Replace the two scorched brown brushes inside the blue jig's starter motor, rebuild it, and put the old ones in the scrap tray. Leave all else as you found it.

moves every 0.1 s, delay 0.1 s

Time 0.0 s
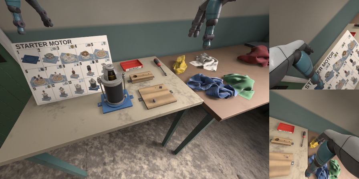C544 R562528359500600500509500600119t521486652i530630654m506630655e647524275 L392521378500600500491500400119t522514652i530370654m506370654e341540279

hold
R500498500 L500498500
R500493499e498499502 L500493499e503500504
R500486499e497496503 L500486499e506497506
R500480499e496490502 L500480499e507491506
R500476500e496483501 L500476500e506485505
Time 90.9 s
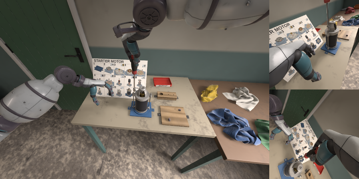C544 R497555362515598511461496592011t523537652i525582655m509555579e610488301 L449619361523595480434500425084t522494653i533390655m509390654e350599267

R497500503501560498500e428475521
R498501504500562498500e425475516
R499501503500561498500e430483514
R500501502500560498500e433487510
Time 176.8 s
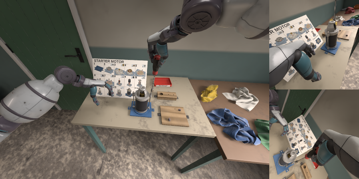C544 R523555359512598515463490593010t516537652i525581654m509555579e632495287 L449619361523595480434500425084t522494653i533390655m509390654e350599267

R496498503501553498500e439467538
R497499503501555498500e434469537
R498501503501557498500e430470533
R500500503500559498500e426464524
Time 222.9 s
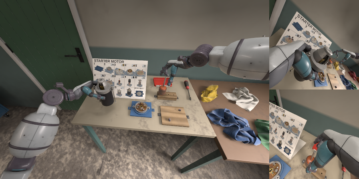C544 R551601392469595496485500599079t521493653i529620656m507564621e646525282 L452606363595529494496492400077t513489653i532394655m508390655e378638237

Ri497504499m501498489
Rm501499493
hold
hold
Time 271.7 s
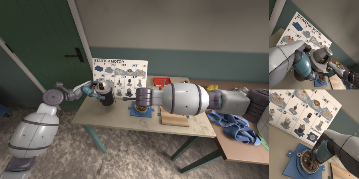C544 R511637367502599510518490598001t522543652i524573655m509556579e617572306 L452606363595529494496492400077t513489653i532394655m508390655e378638237

hold
hold
R501502499
R501500499t501509498i501490497
R500499499t500503499i500497499
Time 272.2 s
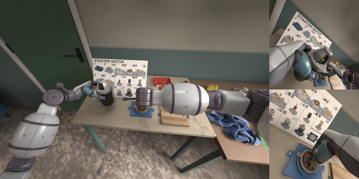C544 R511637366502599510518490598001t522543653i524573655m509556579e617572306 L452606363595529494496492400077t513489653i532394655m508390655e378638237

Rt499500500i500501500
Rt500499500
hold
Rt500499500i500501500
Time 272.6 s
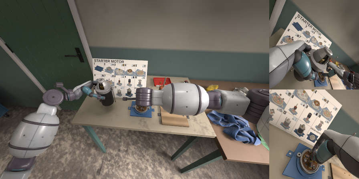C544 R511637366502599510518490598003t522542653i524575655m509556579e616572306 L452606363595529494496492400077t513489653i532394655m508390655e378638237

Rt500497500i500502500
Rt500496500i500503500
hold
Rt501496500i500501500
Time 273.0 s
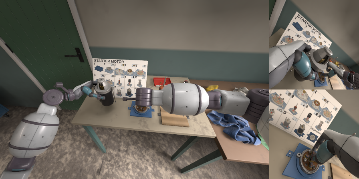C544 R511637366502599510518490598006t522540652i524577655m509556579e616572306 L452606363595529494496492400077t513489653i532394655m508390655e378638237

hold
R501498499t500499500m500500501
R501495499t500498500i499502499m500499502
R502490499t500497501i499503500m500499507
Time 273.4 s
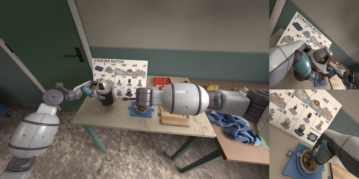C544 R511636366502599510518490598009t522537652i524578655m509556580e617571306 L452606363595529494496492400077t513489653i532394655m508390655e378638237

R503485498t500498501i499503500m500499508
R505482498m500500506e506489500
R506482498i500501500m500501504e507488499
R506485498m500500503e506491499
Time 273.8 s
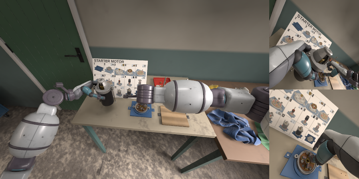C544 R512631366502599510518489598012t522535653i523581655m509555587e618569305 L452606363595529494496492400077t513489653i532394655m508390655e378637237

R504489498e504494499
Rm499500503
hold
Rm500500502
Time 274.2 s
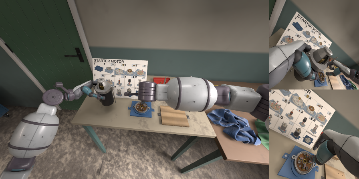C544 R513627366502599510517489598013t522535653i523581655m508555591e620566305 L452605363595529494496492400077t513489653i532394655m508390655e377637237

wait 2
Rm500500501
Rt500498500i500502500
Rt499488502i500514503m499501512
Rt499472503i503530503m498511538
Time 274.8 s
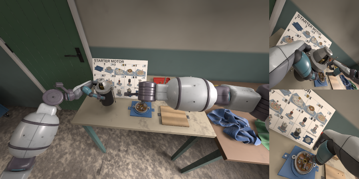C544 R513627366502599510517489598014t521534653i523583655m509555593e620566305 L452606362595529494496492400077t513489653i532394655m508390655e377637237

Rt500460499i507539499m497544556
Rt501464496i506532496m501569547
Ri508519496m502561522
Ri505508498m503535503
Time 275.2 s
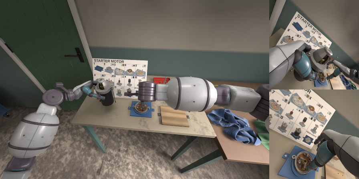C544 R513627366502599510517489598104t521492653i529625655m507608655e620566305 L452606362595529494496492400077t513489653i532394655m508390655e377637237

Rm501513499
hold
Rt500499500
hold
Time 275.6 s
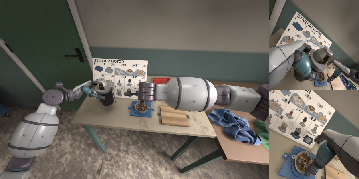C544 R513627366502599510517489598119t522487652i534630654m509630655e620566305 L452606362595529494496492400077t513489653i532394655m508390655e377637237

hold
R504494504500499502500t500509502i500497501m500497500
R509489511500498503500t500512502i500493501m500493500
R518481522499495505500t500511501i500490501m500490500
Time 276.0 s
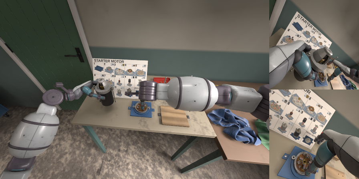C544 R514626367501599510517490598117t522491653i534628654m509628655e620566305 L452606362595529494496492400077t513489653i532394655m508390655e378637237

R525475530497492508500t500508500i500490500m500489500e527481482
R534471536497490510500t500508499i500491499m500489500e533478476
R539473536497489511500t500509500i500490500m500489500e534481472
R546480532497489511500t500504500i500496500m500495500e533487469
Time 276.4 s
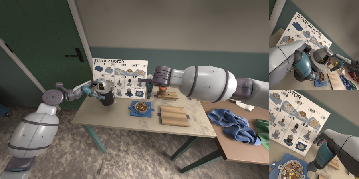C544 R526616381488599505504496600087t522505653i534612655m509612655e633557295 L452606362595529494496492400077t513489653i532394655m508390655e377637237

R550487526497489512500t499503500i500496500m500496500e532490467
R553497519497489512500t500504500i500499500e530494466
R550505514498490511500t500515500i500494500m500494499
R539513508499493508500t500501500i500498500m500498500
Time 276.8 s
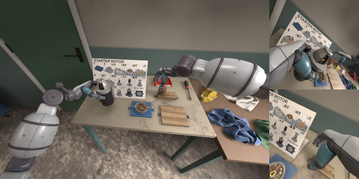C544 R545613390473596498489499599076t522511653i533608655m509608654e645555283 L452606363595529494496492400077t513489653i532394655m508390655e377638237

R525519504499495505500t500501500i500496500m500496500
R511521501t500500499i500499500m500499501
R504519500t501519498i500492500m500491499
R501515498t500499500i500499500m500499500
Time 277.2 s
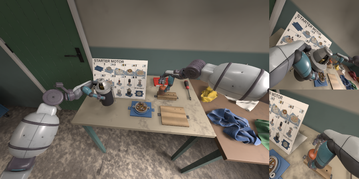C544 R551621391469595495485500599070t522514653i533605655m509605655e646557280 L452606363595530494496492400077t513489653i532394655m508390655e377637237

R501509498t500498501i500497500m500497500
Rt499495501i500496500m500497501
R500501499t500499500
Rt500499500i500495500m500495500
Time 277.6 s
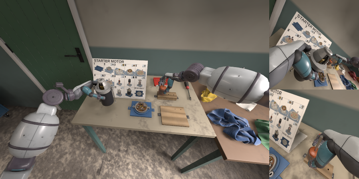C544 R552624391469595496485500599062t521516654i533599655m509598655e646560279 L452606363595530494496492400077t513489653i532394655m508390655e377637237

Ri500495500m500494500
Ri500495500
Ri500494500m500495500
Ri500494500m501500500
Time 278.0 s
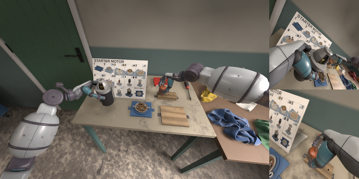C544 R552624391469595496485500599058t521515654i533593655m509594655e646560279 L452606363595529494496492400077t513489653i532394655m508390655e378637237

Ri500494500
Rt500506499i500497499m500496499
Rt501518498i499492498m499490497
Rt502532494i498485496m499484495
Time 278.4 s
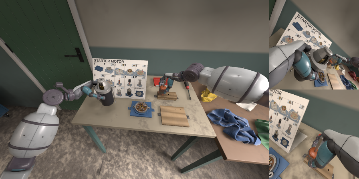C544 R552624392469595496485500599049t521520653i534589654m509591654e646560279 L452606362595529494496492400077t513489653i532394655m508390655e378637237

Rt504542488i498478494m499478492
R501499498
Rt504543487i498476493m499476492
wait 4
R500497498
R500495498
R500490498
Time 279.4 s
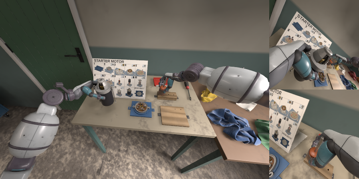C544 R552624391469595495485500599046t522522653i534587654m508590654e646560279 L452606362595529494496492400077t513489653i532394655m508390655e377637237

R500484498e502491500
R500476498
R500467498
R496460495
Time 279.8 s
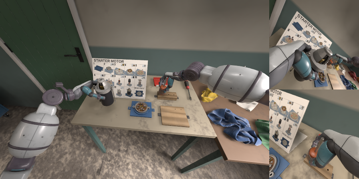C544 R551621391469595495485500599046t520522653i534587654m508590655e647557278 L452605362595529494496492400077t513489653i532394655m508390655e377637236

R491462490
R482466485
R474471480e499490503
R466482474e497495505
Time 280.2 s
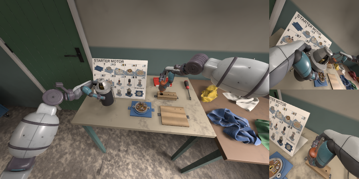C544 R548609388469595496485500599046t520522653i534587654m508590655e647554279 L452605362595529494496492400077t513489653i532394655m508390655e377637237

R461489470e494499508
R459494468e493501510
R459494468e492501511
R459496468e490503513
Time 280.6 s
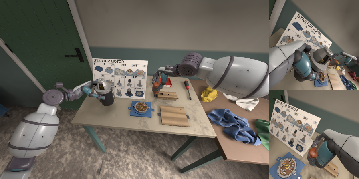C544 R533606377469595496485500599046t520522653i535587654m508590655e645553282 L452606362595529494496492400077t513489653i532394655m508390655e377637237

R460496469e488504514
R464500472e488506514
R470505475e488508512
R479510481e491509509
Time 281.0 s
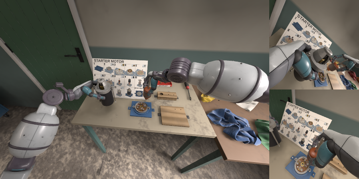C544 R517606366469595496485500599046t520522653i535587654m508590655e641555287 L452606362595529494496492400077t513489653i532394655m508390655e377637237

R487509488e494507505
R495507494e497505502
R498503496e499503500
Re500501500
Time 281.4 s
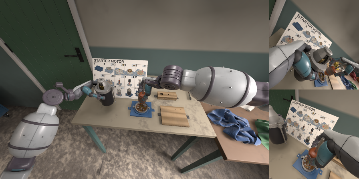C544 R510612361469595495485500599046t520522653i535587654m508590655e638560290 L452606362595529494496492400077t513489653i532394655m508390655e377637237

hold
hold
R501495499
hold
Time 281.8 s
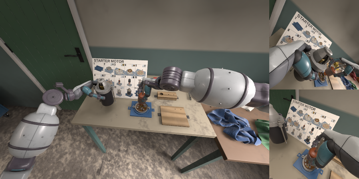C544 R510613360469595495485500599046t520522653i535587654m508590655e638560290 L452605362595529494496492400077t513489653i532394655m508390655e377637237

hold
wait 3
R500494497
hold
hold
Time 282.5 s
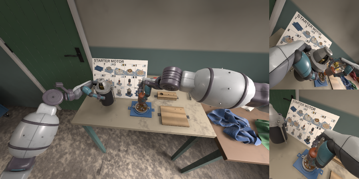C544 R510613360469595495485500599046t520522653i535587654m508590655e637560290 L452606362595529494496492400077t513489653i532394655m508390655e377637237

hold
R501497498
R501500498t504544486i497478494
R500504497e500502499
R500506497e499503500
